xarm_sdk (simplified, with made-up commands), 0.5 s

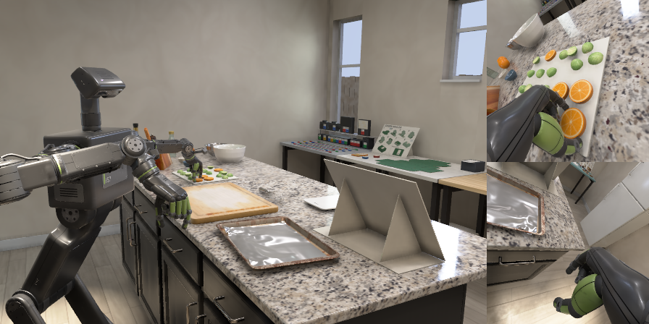R 427 -284 170, 0 0 -100, 100 0 0, 30, tips 15 15 125, 15 78 125, 7 44 74, -9 41 66, -21 39 60. L 93 859 24, 1 0 -100, -10 -100 0, 35, tips 15 -12 125, 15 -82 126, 6 -44 74, -10 -40 66, -21 -39 59. Base. Camera 851 -1286 534, -22 96 -18, 97 23 0
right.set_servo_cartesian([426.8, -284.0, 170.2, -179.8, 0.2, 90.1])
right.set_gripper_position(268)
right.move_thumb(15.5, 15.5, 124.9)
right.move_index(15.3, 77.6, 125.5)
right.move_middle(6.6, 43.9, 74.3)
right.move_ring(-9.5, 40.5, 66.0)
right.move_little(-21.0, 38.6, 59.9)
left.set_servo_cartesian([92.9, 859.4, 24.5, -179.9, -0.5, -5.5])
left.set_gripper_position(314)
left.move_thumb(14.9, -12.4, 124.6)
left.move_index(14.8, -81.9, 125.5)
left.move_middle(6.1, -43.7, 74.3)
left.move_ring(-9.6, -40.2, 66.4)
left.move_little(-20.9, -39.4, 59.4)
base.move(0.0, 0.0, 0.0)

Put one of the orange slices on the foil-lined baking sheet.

right.set_servo_cartesian([426.9, -283.2, 170.3, -179.8, 0.3, 90.1])
right.set_gripper_position(267)
right.move_middle(6.5, 44.1, 73.7)
right.move_ring(-9.5, 40.6, 66.0)
right.move_little(-20.5, 38.7, 59.2)
left.set_servo_cartesian([91.9, 859.0, 21.6, -180.4, -0.4, -5.5])
left.set_gripper_position(149)
left.move_thumb(15.1, -26.2, 123.3)
left.move_index(15.9, -66.6, 124.2)
left.move_middle(6.1, -43.7, 69.2)
left.move_ring(-9.6, -40.1, 61.2)
left.move_little(-21.0, -39.4, 56.1)
base.move(0.1, 0.0, 0.0)
